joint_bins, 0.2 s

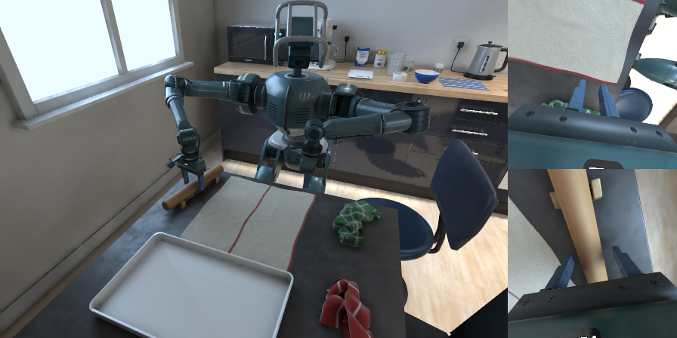R joints 108 54 -124 104 -84 69 57, 449 -283 42, 0 0 -100, -20 -98 0, 72. L joints 109 46 -108 126 -82 79 -12, 356 153 108, 1 0 -100, -100 0 -1, 25. Torso joints 274. Base. Camera 1214 293 705, -78 -32 -54, -38 92 0

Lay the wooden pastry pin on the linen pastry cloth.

126 127 128 127 127 126 129 167 128 128 128 128 128 128 128 57 128 128 128 128
